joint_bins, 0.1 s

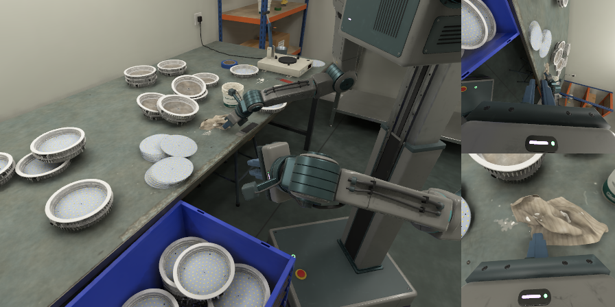R joints -16 12 99 -23 -58 -121, 428 -416 767, 46 -46 -76, -71 -71 1, 0. L joints -3 22 115 75 -80 -151, 462 172 1003, 24 -83 -51, 10 -50 86, 12. Torso joints 881. Camera 607 657 1412, -15 -79 -59, -98 19 -1

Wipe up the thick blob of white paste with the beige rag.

130 124 127 125 127 127 0 128 128 128 128 128 128 29 128
